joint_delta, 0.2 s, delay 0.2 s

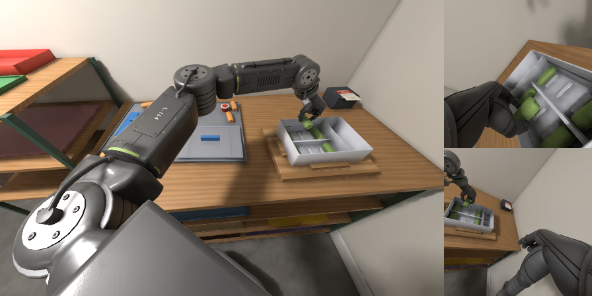R joints 15 132 17 109 -55 70 -153, 399 -318 388, 0 0 -100, 100 0 0, 81, tips 13 -10 103, 18 89 104, 3 90 105, -11 90 102, -24 88 86. L joints 97 18 -94 63 94 -54 -9, 664 19 131, 10 8 -99, -61 79 1, 13, tips 12 -21 104, 13 -57 105, 5 -38 53, -9 -35 47, -18 -35 42. Torso joints 626. Base. Head 33 48. Camera 120 40 473, 56 36 -75, 54 -84 0

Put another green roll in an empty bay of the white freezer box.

R499501501497502501499500 L500496487495505515491487t501489497i502511497m500500500r500500500l500500500 T499 B500500500
